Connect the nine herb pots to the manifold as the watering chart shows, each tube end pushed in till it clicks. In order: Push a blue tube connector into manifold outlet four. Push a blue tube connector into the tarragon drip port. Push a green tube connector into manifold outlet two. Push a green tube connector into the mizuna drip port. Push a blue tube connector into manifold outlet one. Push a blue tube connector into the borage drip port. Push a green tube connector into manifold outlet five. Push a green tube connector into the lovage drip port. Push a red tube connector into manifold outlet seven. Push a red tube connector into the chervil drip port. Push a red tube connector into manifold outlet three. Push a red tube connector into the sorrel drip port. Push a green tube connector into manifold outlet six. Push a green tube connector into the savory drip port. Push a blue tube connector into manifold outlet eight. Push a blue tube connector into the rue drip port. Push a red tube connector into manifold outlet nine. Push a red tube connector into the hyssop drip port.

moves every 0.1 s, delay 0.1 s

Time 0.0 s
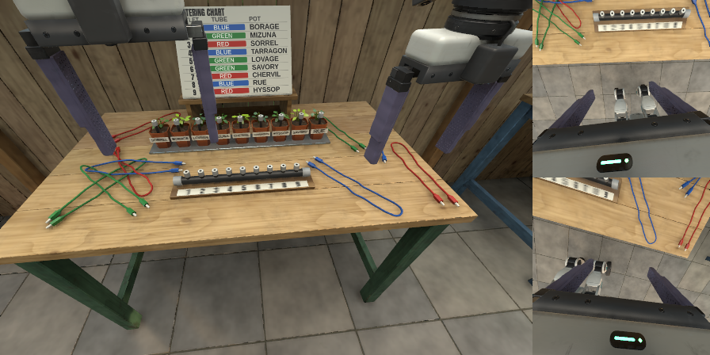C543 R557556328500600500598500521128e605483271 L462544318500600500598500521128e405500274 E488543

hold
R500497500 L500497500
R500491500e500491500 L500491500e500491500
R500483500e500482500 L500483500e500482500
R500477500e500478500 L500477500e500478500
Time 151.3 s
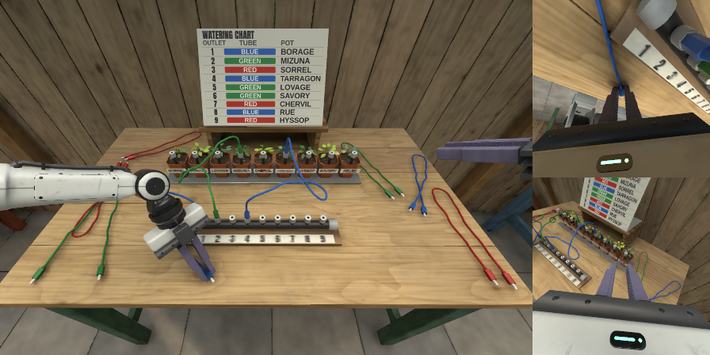C545 R591573346455556570584500554024e635528226 L461641308533589468570500572013e389543289 E500545

hold
L499499499
L499493499
L500482500e496487498
L501466501e495479497
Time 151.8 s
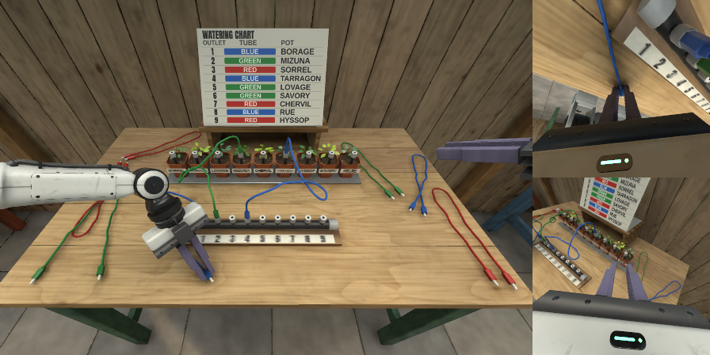C545 R591572346455556570584500554024e635528226 L461635308533589468570500572013e388540288 E500545

L500452501500500500500e491476492
L500444502502501499500e490473490
L499442504504503498500e488475487
L498441509509506497500e487476484
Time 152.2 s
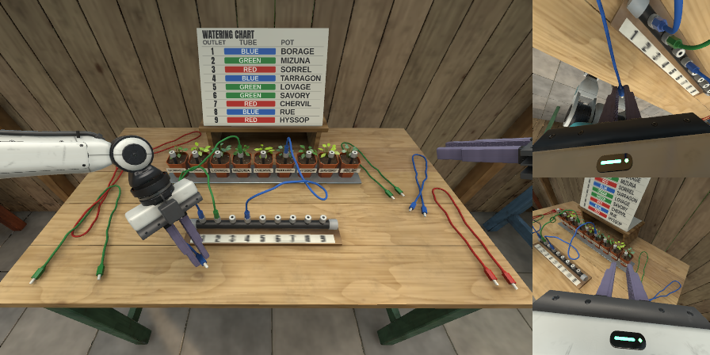C545 R591573346455556570584500554024e635528226 L461614309533590472571496571013e383529283 E500545

L496444514516509495500e485478480
L495449521521512494500
L493453528523514495500
L491460536525515496500
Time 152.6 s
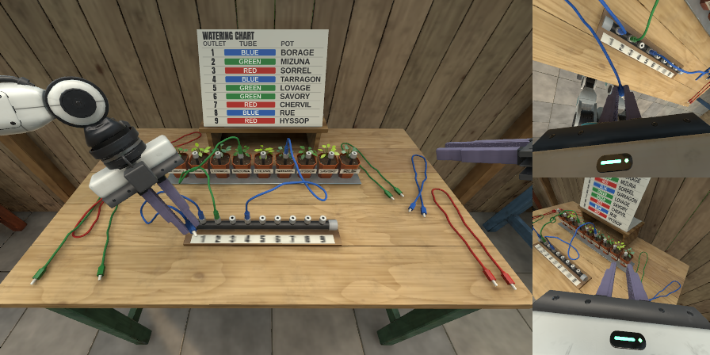C545 R591573346455556570584500554024e635528226 L459592318537593493580472553013e377522274 E500545

L490467541527515497500
L489476546528515498500e492500488
L489484549529515500500e494502491
L488491551530515502500e494507493
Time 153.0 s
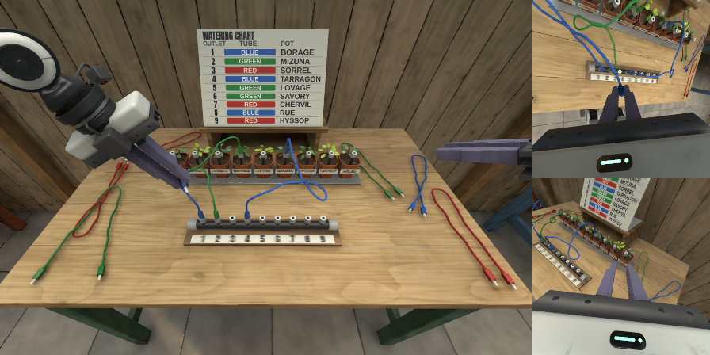C545 R591573346455556570584500554024e635528226 L454580337542588522588455516013e373521269 E500545

L488495551531514503500e494511494
L487498551530513504500e495510495
L487500552530513505500
L487501553530512507500
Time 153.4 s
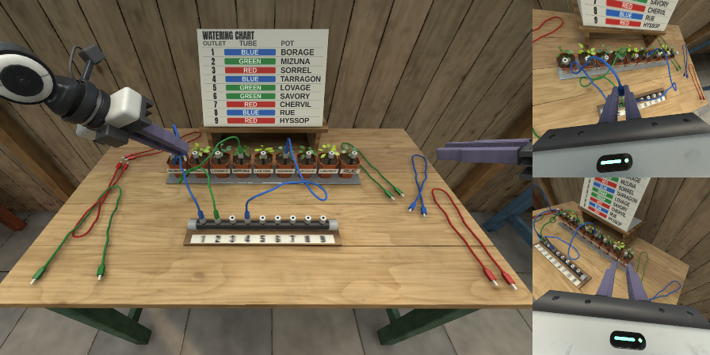C545 R591573346455556570584500554024e635528226 L448578360544574550590462477013e371526268 E500545

L486501554529510507500
L486502555527508508500e506510511
L487505555525507508500
L489517548521505507500
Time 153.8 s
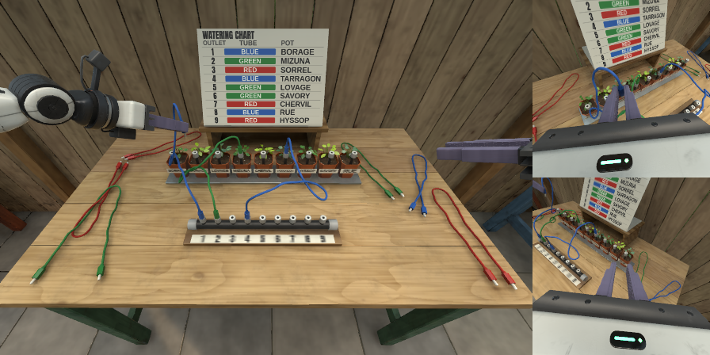C545 R591573346455556570584500554024e635528226 L443579384545555570588487454013e374531273 E500545

L490529537517503505500
L493532522510501503500
L497527509504500501500
L500517502
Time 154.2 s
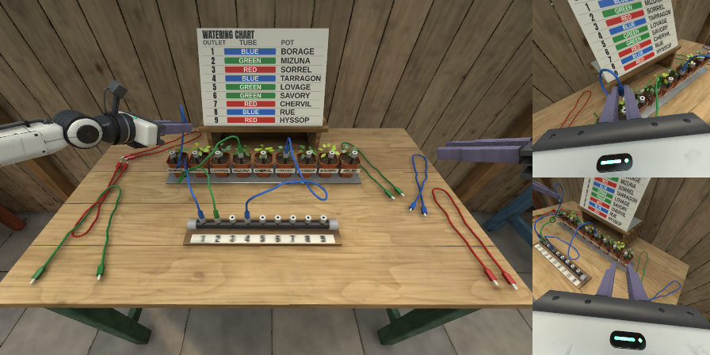C545 R591573346455556570584500554024e635528226 L440591394545546577586499450013e378539278 E500545

L500509500
L500505500
L500502500500500500500
hold
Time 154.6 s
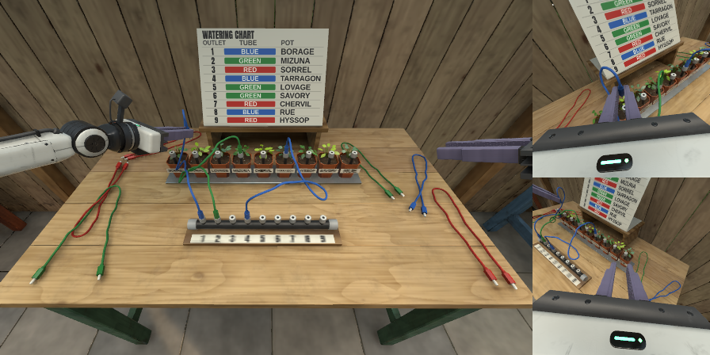C545 R591573346455556570584500554024e635528226 L440593395545545577587500450013e378541278 E500545

hold
hold
hold
hold
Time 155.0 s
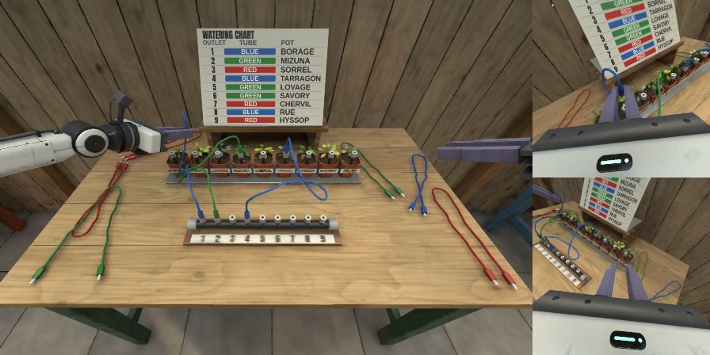C545 R591573346455556570584500554024e635528226 L440593395545545577587500450013e378541278 E500545

hold
hold
hold
hold
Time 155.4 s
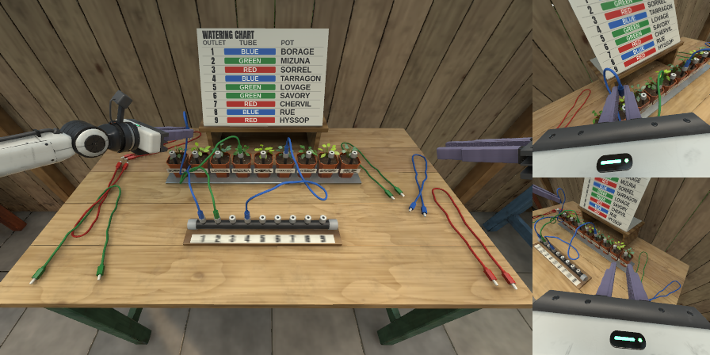C545 R591573346455556570584500554024e635528226 L440593395545545577587500450013e378541278 E500545

hold
hold
hold
hold
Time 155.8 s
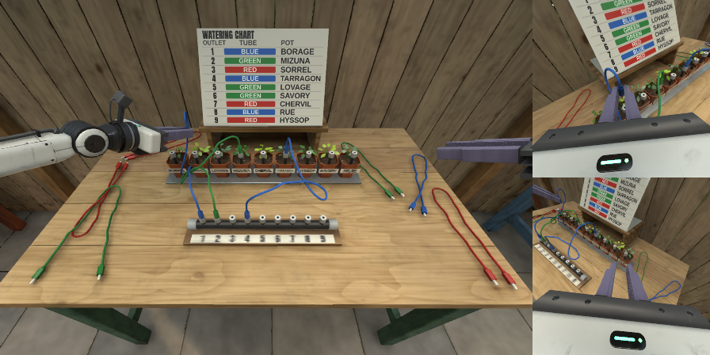C545 R591573346455556570584500554024e635528226 L440593395545545577587500450013e378541278 E500545

L500508500
L500516500
L500520500e504505504
L500520500500500501500e504506503
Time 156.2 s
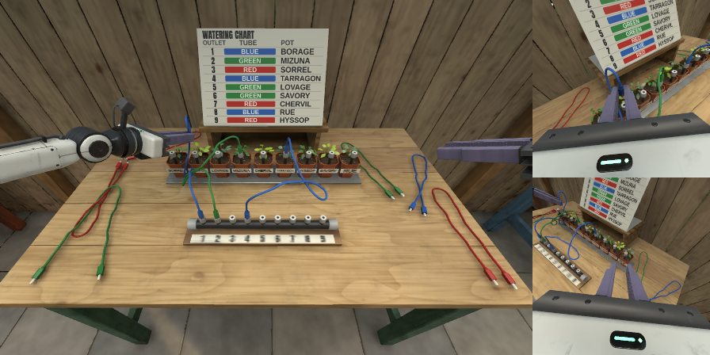C545 R591573346455556570584500554024e635528226 L440599394545545577587500450013e379543279 E500545

L500518500e504508503
L500515500
L499511500
L499509500
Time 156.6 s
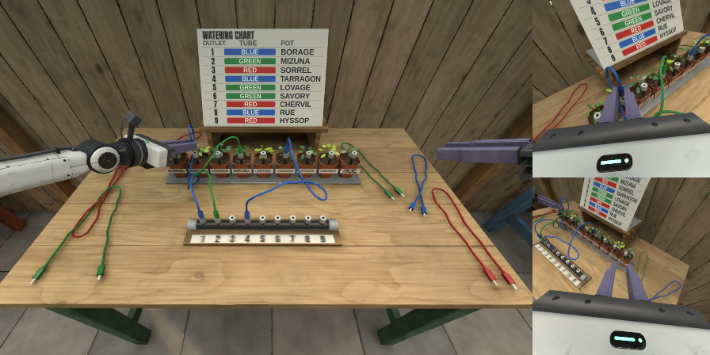C545 R591573346455556570584500554024e635528226 L440606394544546577587500450013e380546280 E500545

L500509501
L498511501
L499513500
L499514500
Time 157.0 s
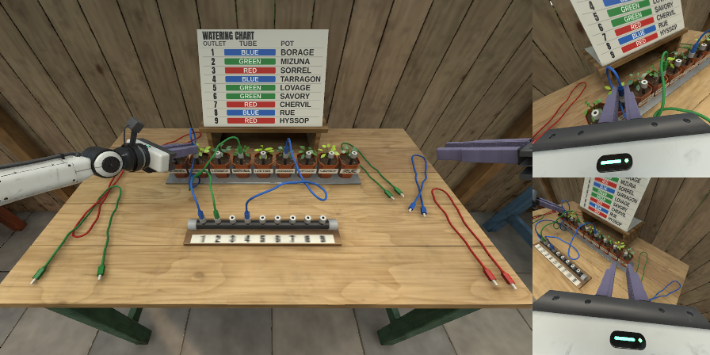C545 R591573346455556570584500554024e635528226 L440608395545544578587500450013e380550280 E500545

L499515500498500501500
L499516501
hold
hold
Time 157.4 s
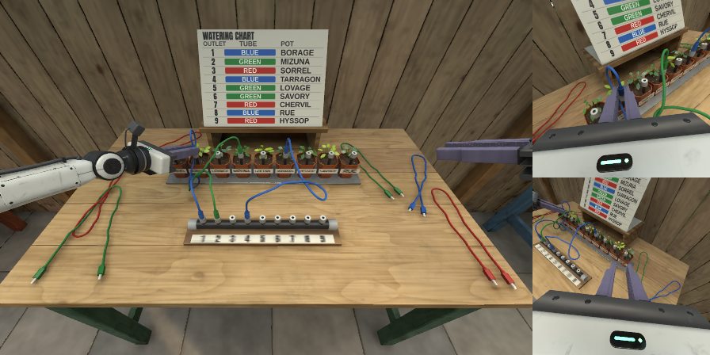C545 R591573347455556570584500554024e635528226 L440609395545544578586500450013e381552280 E500545

L499509501
L499505500
L499504500
hold
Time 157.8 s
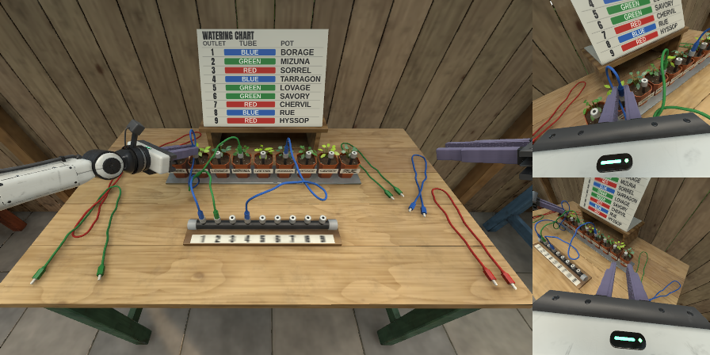C545 R591573346455556570584500554024e635528226 L440609394545545577586500450013e380551279 E500545

hold
L500500500500500500500
hold
hold
hold
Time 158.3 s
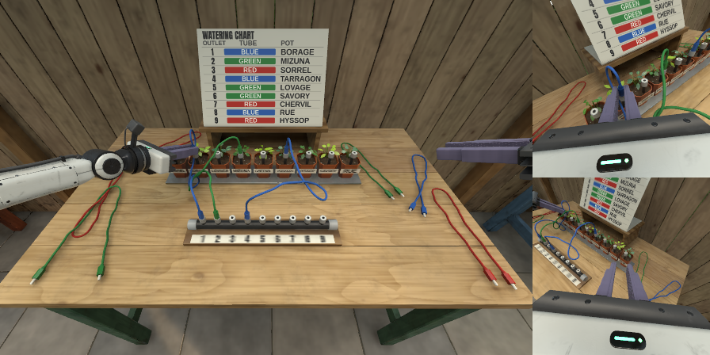C545 R591573346455556570584500554024e635528226 L440609394545545577587500450013e381550279 E500545

L500500500500500500514
L500500500500500500511
hold
hold
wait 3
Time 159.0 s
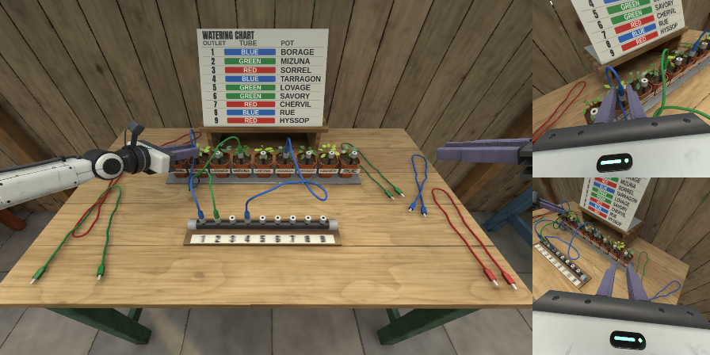C545 R591573346455556570584500554024e635528226 L440609394545545577587500450024e381550279 E500545

L497499496499500500500
L494498492
L492493487
L491488483
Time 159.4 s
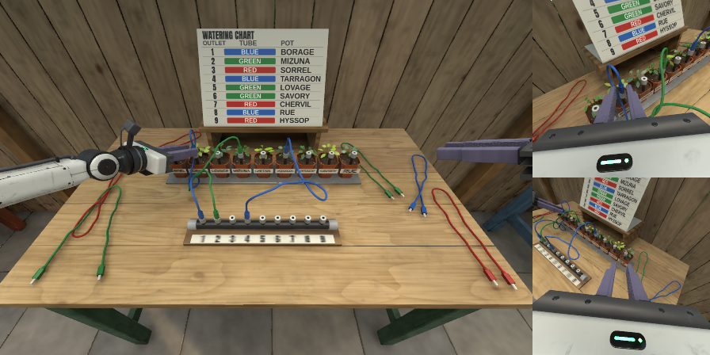C545 R591573346455556570584500554024e635528226 L438608391545546577586500450024e378548276 E500545

L491479484e484491481
L493471486
L495462490
L496455493499500500500
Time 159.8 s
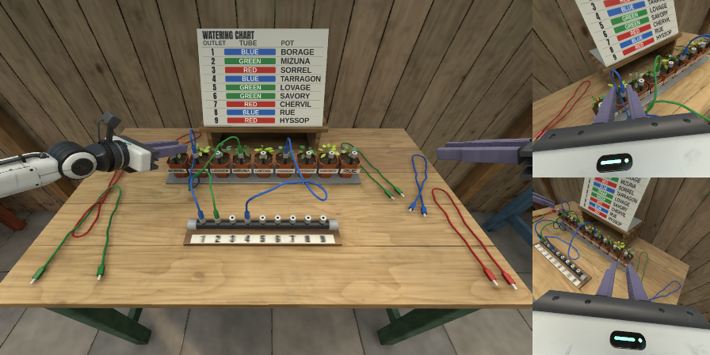C545 R591573346455556570584500554024e635528226 L434595385544546577587500450024e372544269 E500545

L483467494494495501500
L464489494487489501500
L450511495483485501500
L443527497483483501500e498494497
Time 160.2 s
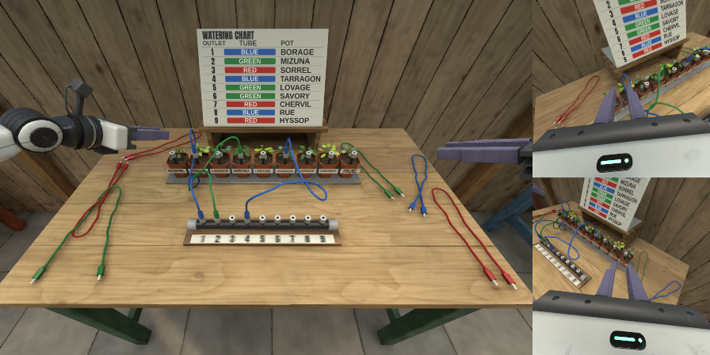C545 R591573346455556570584500554024e635528226 L420589383533559574593494464024e369539265 E500545

L441535498484482502500e501497502
L442539499486481503538e503501505
L444542499488481503500e505504509
L446544499489481504500
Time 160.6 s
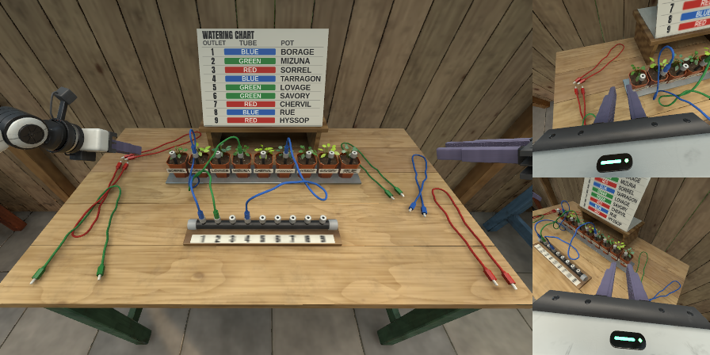C545 R591573346455556570584500554024e635528226 L395606382511575565599492493024e370539267 E500545

L450544500490481505500
L456544499492481505500
L468537499495485504500
L480529500497490503500
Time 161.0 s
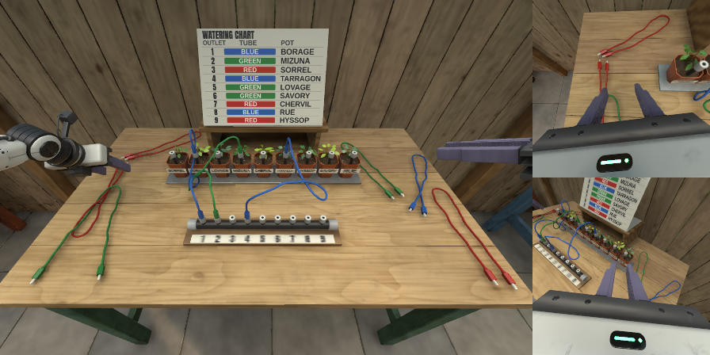C545 R591573346455556570584500554024e635528226 L376624381490582556598498519062e375543273 E500545

L491519500498495502500
L497511500
hold
L500501500
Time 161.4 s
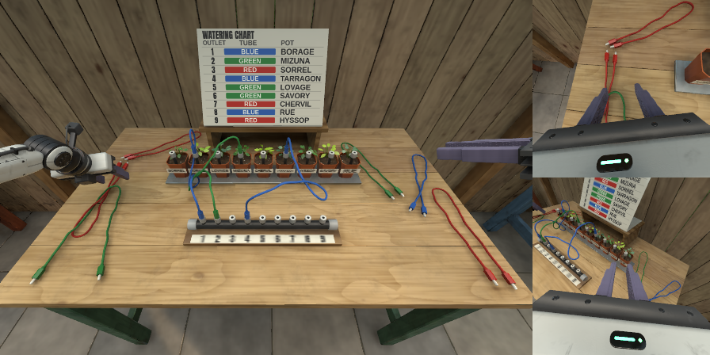C545 R591573346455556570584500554024e635528226 L373630381487583554597500524062e377546276 E500545

hold
hold
L502504493500503500460
L503509486500506500460
L504514483500507500460e492499489
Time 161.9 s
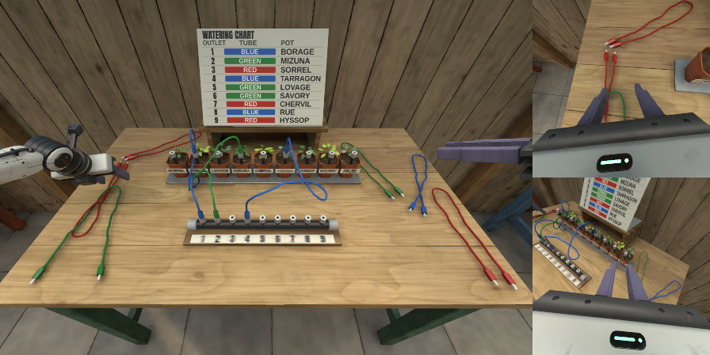C545 R591573346455556570584500554024e635528226 L374631379488583554598500521062e375546273 E500545

L504516485500506500500
L503516489
L502516493500501500474
L501513497
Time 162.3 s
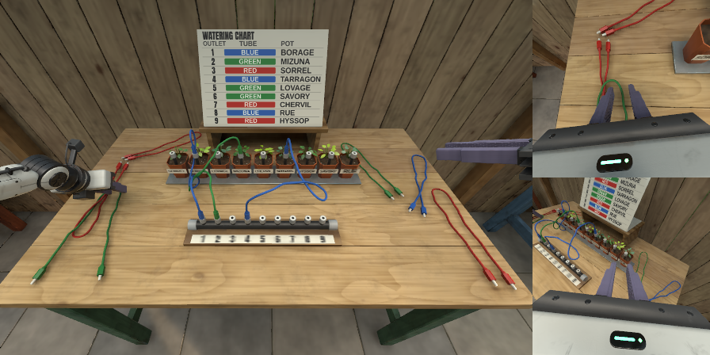C545 R591573346455556570584500554024e635528226 L375638374492583555599500514022e373548270 E500545

L500510499
L500506500
hold
hold
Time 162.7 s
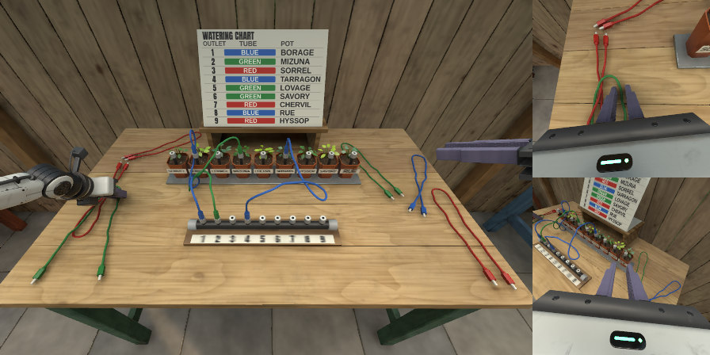C545 R591573346455556570584500554024e635528226 L375641374492583556599500514019e374549271 E500545

L499502500500500500480
hold
hold
hold
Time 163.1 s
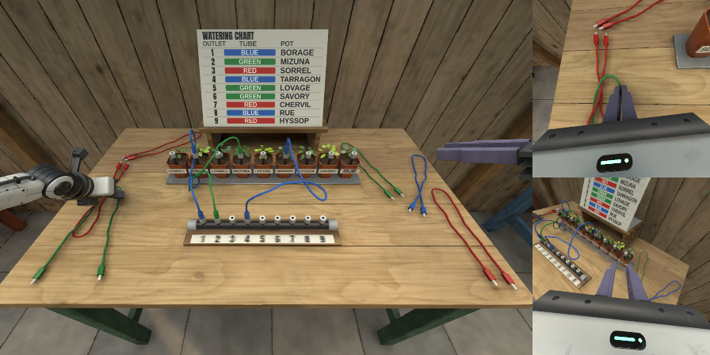C545 R591573346455556570584500554024e635528226 L376641373492583556599500514004e374549271 E500545

hold
L499502499499500500500
hold
hold
L499499500
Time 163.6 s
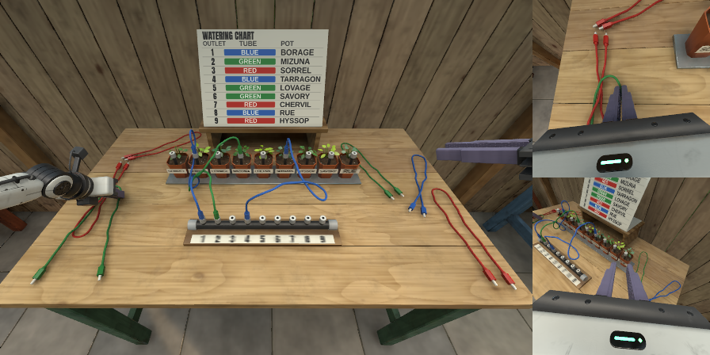C545 R591573346455556570584500554024e635528226 L376641373493583555599500514004e374549271 E500545

L498495502500499500500
L499487505502498500500
L500479506503498500500
L500471508503498501500
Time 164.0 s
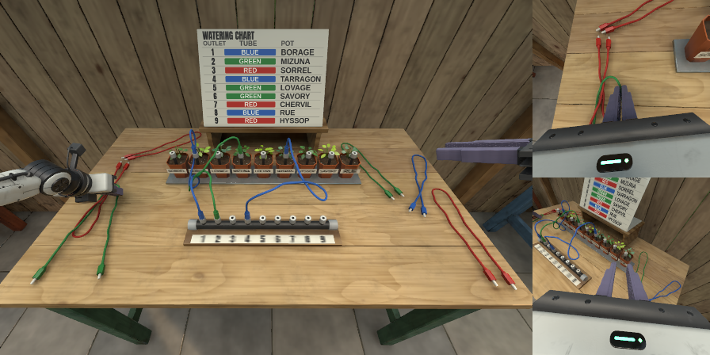C545 R591573346455556570584500554024e635528226 L375636375491582557599500516004e373547270 E500545

L501466511504497501500
L502463512505496501500
L503462512506496501500
L504462512506496501500e498488499
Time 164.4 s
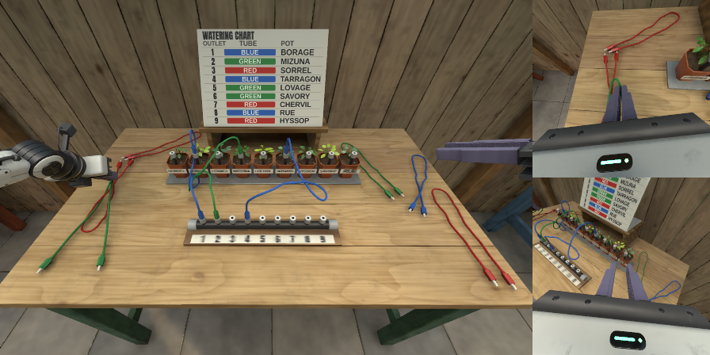C545 R591573346455556570584500554024e635528226 L376620380487577562598500521004e371543268 E500545

L504462511506496501500e499488501
L504462509506496502500
L504461507506496502500
L504461505506496502500
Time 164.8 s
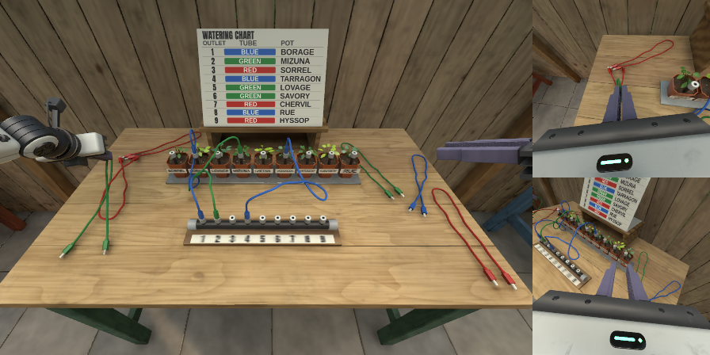C545 R591573346455556570584500554024e635528226 L378601384480570568596500528004e370538267 E500545

L505460504506496502500
L505461502506496502500
L505460500505497502500
L505461498505497502500e499488497
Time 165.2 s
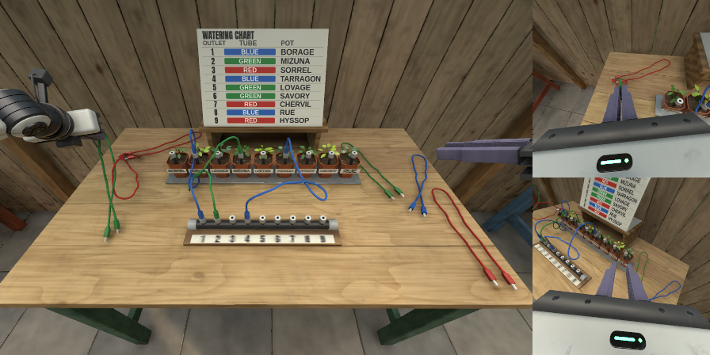C545 R591573346455556570584500554024e635528226 L380586384475564572595500532004e369535266 E500545

L506461497505496501500
L506462495504496501500
L506462493503496501500
L506463490502496501500
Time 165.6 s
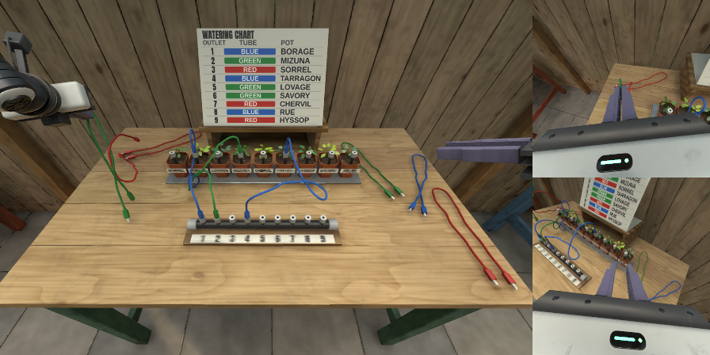C545 R591573346455556570584500554024e635528226 L383566381469559575592499539004e369531265 E500545

L507464488501495501500
L507464487501495501500
L508465485501495501500
L508468484500495500500e503486502
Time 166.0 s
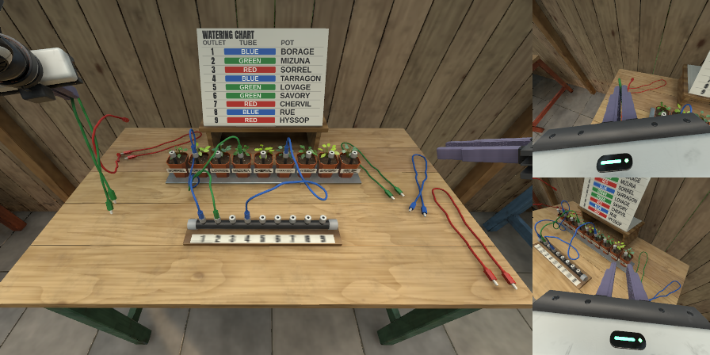C545 R591573346455556570584500554024e635528226 L386552376464557573590500544004e369527265 E500545

L507470486500496500500
L505476489500497500500
L504484492500497500500
L502491496
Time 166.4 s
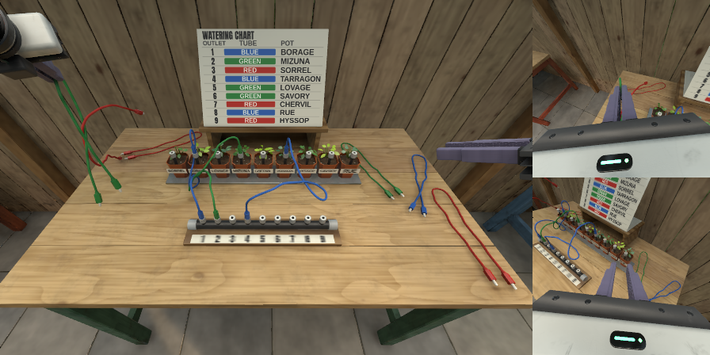C545 R591573346455556570584500554024e635528226 L388542371460557571587500549004e371523265 E500545

L501495498
hold
hold
hold
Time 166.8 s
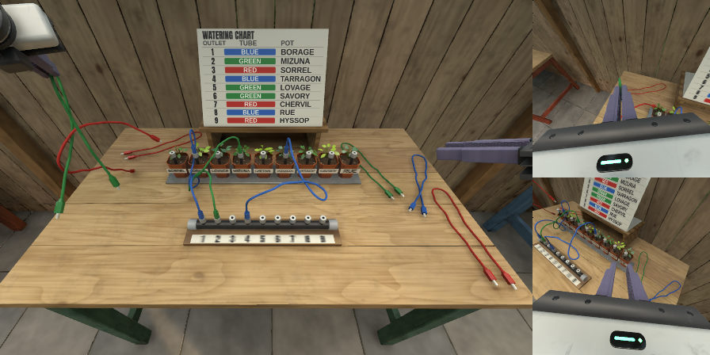C545 R591573346455556570584500554024e635528226 L388541370459557571587500550004e371522266 E500545

hold
hold
hold
hold
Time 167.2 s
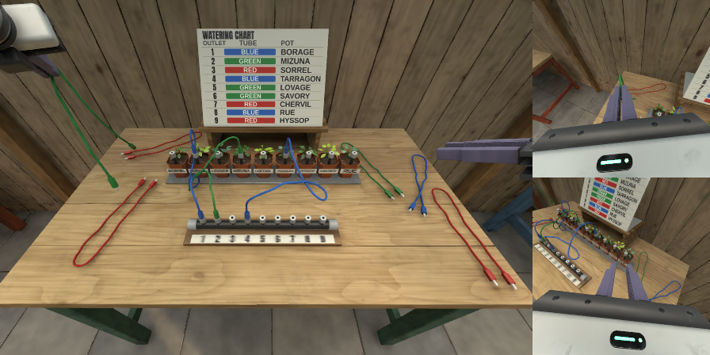C545 R591573346455556570584500554024e635528226 L388541370459557571587500550004e371522265 E500545

hold
hold
hold
hold
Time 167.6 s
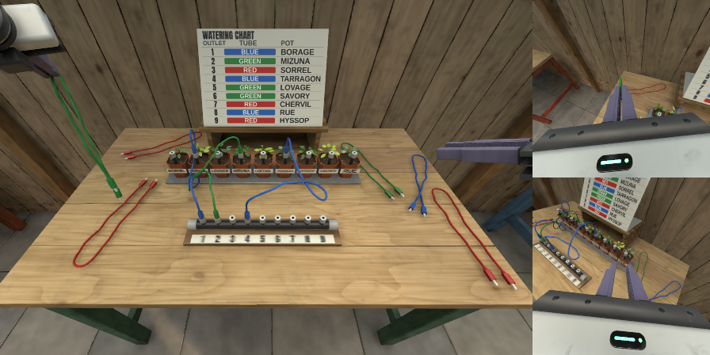C545 R591573346455556570584500554024e635528226 L388541370459557571587500550004e371522265 E500545

hold
hold
hold
hold
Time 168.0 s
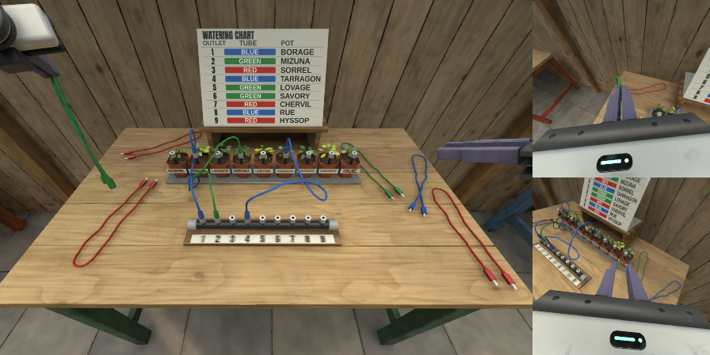C545 R591573346455556570584500554024e635528226 L388541370459557571587500550004e371522265 E500545

hold
hold
hold
hold
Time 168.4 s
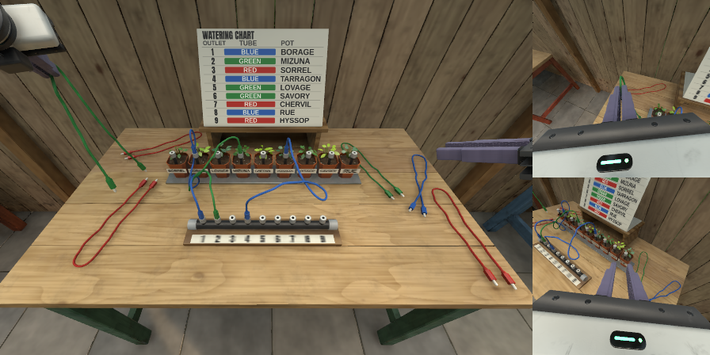C545 R591573346455556570584500554024e635528226 L388541370459557571587500550004e371522265 E500545

hold
hold
hold
hold
